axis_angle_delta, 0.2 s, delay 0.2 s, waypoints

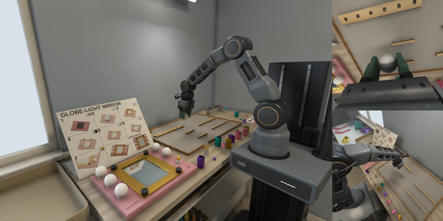R 101 -477 139, 2 -14 -99, -99 -12 -1, 42. Base. Camera 818 289 450, -58 -77 -25, -80 61 -3

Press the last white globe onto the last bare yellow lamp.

position: 7.5 6.9 0.0; rotation: 0.01 -0.91 0.42 0.2; gripper: 3.2
base: 0.0 0.0 0.0
